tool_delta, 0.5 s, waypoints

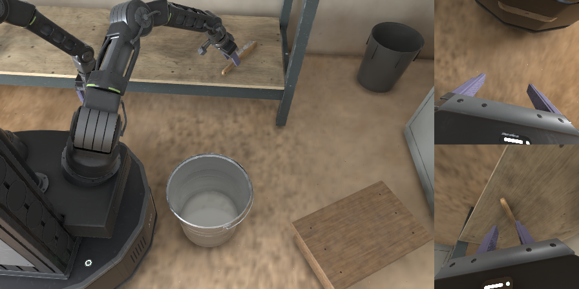R 79 905 1131, 36 87 35, -69 0 72, 46. L -457 1006 961, 0 100 0, -100 0 6, 110. Camera 1219, 1 80 60, 100 -2 0

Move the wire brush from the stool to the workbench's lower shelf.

R483517523492500486500 L500500500500500500500
